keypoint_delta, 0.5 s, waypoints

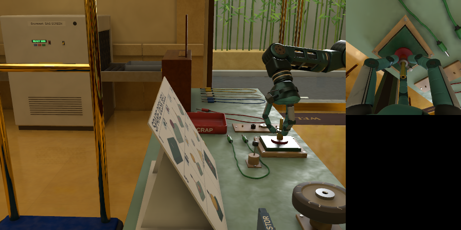R 352 372 1046, 1 100 0, -26 0 97, 26, tips 0 -22 152, 18 10 152, -18 11 152. Base. Camera 1323, 0 29 96, 100 0 0

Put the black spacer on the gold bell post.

R500460500501500496498500505t500499500i501501500m500500500 B500500500
